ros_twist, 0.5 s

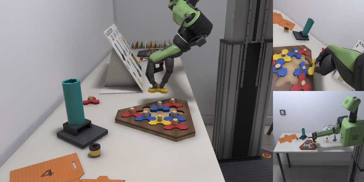R 341 -552 87, -2 -12 -99, -11 -99 12, 6, tips 15 36 124, 24 58 126, 7 55 125, -10 43 57. Base. Camera 1090 -676 344, -94 6 -35, 8 100 -4

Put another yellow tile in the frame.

twist: {linear: {x: 0.090, y: -0.075, z: -0.067}, angular: {x: 0.18, y: -0.03, z: -0.18}}
gripper: {position: 0.000}
thumb: {thumb_x: 0.000, thumb_y: 0.000, thumb_z: 0.000}
index: {index_x: 0.000, index_y: 0.000, index_z: 0.000}
middle: {middle_x: 0.000, middle_y: 0.000, middle_z: 0.000}
ring: {ring_x: 0.000, ring_y: 0.000, ring_z: 0.000}
cmd_vel: {linear: {x: 0.000, y: 0.000}, angular: {z: 0.000}}
